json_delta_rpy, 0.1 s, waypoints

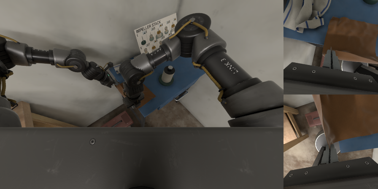R 333 49 878, -4 6 -100, 59 -80 -7, 2. L 508 182 876, 26 -37 -89, -82 -58 0, 3. Base. Head 0 62. Camera 114 1 1440, 47 0 -88, 0 -100 0

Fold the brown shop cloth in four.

{"right": {"position": {"x": 18.1, "y": -23.6, "z": 17.8}, "rotation": {"roll": 2.6, "pitch": 1.9, "yaw": -0.4}}, "left": {"position": {"x": 17.1, "y": -24.8, "z": 18.4}, "rotation": {"roll": 2.7, "pitch": 1.7, "yaw": 0.2}, "grip": 0.03}, "base": {"forward": -0.2, "left": 0.0, "turn_left": -0.1}, "head": {"pan": 0.5, "tilt": -0.3}}
